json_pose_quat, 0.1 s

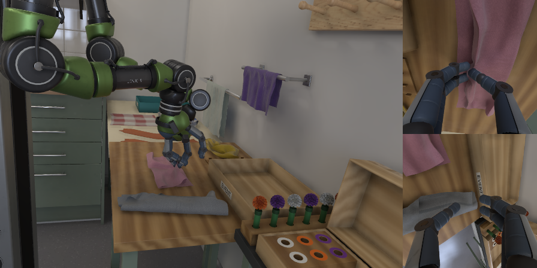R 404 -86 137, 54 0 -84, 84 -9 54, 35, tips 0 -27 146, 12 26 146, -12 25 146. L 398 108 37, 4 0 -100, -100 -7 -4, 0, tips 0 5 143, 12 -8 145, -12 -8 145. Camera 199 -919 455, 25 93 -28, 97 -23 10
{"right": {"position": [0.404, -0.086, 0.137], "rotation": [0.191, 0.707, 0.648, 0.211], "gripper": 0.035, "thumb": [0.000, -0.027, 0.146], "index": [0.012, 0.026, 0.146], "middle": [-0.012, 0.025, 0.146]}, "left": {"position": [0.398, 0.108, 0.037], "rotation": [0.016, -0.732, 0.681, -0.014], "gripper": 0.000, "thumb": [0.000, 0.005, 0.143], "index": [0.012, -0.008, 0.145], "middle": [-0.012, -0.008, 0.145]}}

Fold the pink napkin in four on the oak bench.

{"right": {"middle": [-0.012, 0.026, 0.146]}, "left": {"position": [0.397, 0.108, 0.030], "rotation": [0.009, -0.732, 0.681, -0.010], "thumb": [0.000, -0.005, 0.138], "index": [0.012, 0.002, 0.141], "middle": [-0.012, 0.002, 0.141]}}
